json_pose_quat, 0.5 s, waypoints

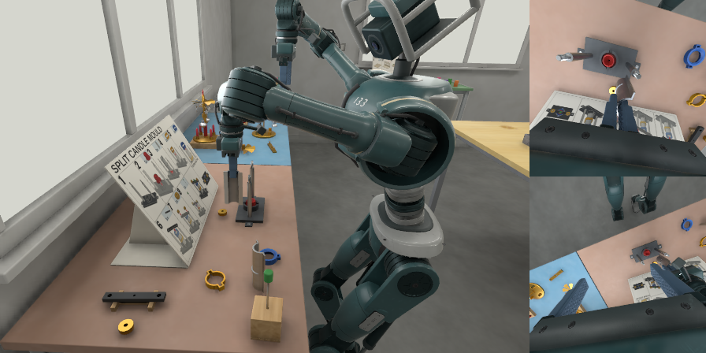R 330 -179 393, -1 0 -100, 0 100 0, 110. L 454 10 155, -1 0 -100, -14 99 0, 6. Base. Camera 216 826 558, 15 -89 -44, -98 -18 2
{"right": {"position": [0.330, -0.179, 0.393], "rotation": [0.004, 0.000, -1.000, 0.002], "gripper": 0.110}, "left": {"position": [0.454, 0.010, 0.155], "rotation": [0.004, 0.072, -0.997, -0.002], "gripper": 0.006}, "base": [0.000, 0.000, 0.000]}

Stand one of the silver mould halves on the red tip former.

{"right": {"position": [0.329, -0.179, 0.392]}, "left": {"position": [0.415, -0.050, 0.157], "rotation": [0.003, 0.124, -0.992, -0.001], "gripper": 0.000}}
